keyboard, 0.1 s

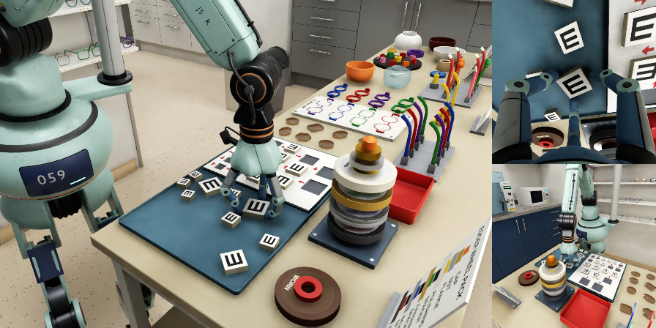R 12 460 596, -1 100 0, 98 1 20, 56, tips 0 -36 147, 31 18 147, -31 18 147. Base. Camera 485, -1 52 85, 100 2 0

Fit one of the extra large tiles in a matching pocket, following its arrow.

> x10
